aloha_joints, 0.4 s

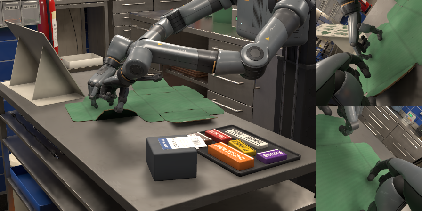R joints 56 30 -65 73 45 -49 34, 696 -31 852, 0 -1 -100, 90 44 0, 39, tips 17 8 116, 27 84 117, 6 44 75, -13 40 67. L joints 43 31 -28 72 74 -61 -61, 701 138 885, 29 -6 -96, -23 96 -13, 23, tips 18 -19 106, 26 -74 109, 6 -44 75, -13 -40 67. Torso joints 669. Base. Camera 1050 1726 1404, -29 -91 -30, -95 31 -1
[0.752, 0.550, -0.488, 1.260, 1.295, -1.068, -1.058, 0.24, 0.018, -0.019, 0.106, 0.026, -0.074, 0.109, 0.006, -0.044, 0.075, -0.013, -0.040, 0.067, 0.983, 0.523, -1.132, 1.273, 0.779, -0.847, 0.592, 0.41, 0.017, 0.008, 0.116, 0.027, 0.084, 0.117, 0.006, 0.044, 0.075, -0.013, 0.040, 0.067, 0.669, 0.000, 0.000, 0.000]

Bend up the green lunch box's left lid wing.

[0.768, 0.530, -0.499, 1.255, 1.287, -1.064, -1.031, 0.17, 0.021, -0.026, 0.105, 0.026, -0.074, 0.109, 0.006, -0.044, 0.075, -0.013, -0.040, 0.067, 0.970, 0.505, -1.143, 1.246, 0.755, -0.821, 0.606, 0.38, 0.022, 0.012, 0.117, 0.027, 0.085, 0.118, 0.006, 0.044, 0.074, -0.013, 0.040, 0.068, 0.668, 0.000, 0.000, -0.003]
